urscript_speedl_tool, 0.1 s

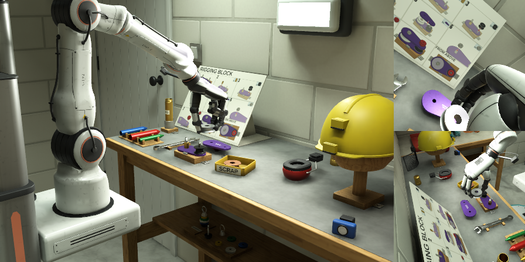R 35 424 1625, 1 100 0, 81 -1 59, 45, tips 21 31 177, 34 98 178, 9 98 178, -15 60 80, -31 60 72. Base. Camera 533, 0 26 96, 100 1 0

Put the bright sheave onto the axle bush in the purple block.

speedl(in_tool([0.103, -0.178, 0.001, -0.02, -0.04, -0.10]), a=5)
rq_move(198)
set_thumb([0.000, 0.000, 0.000])
set_index([0.000, 0.000, 0.000])
set_middle([0.000, 0.000, 0.000])
set_ring([0.000, 0.000, 0.000])
set_little([0.000, 0.000, 0.000])
set_base([0.000, 0.000, 0.00])
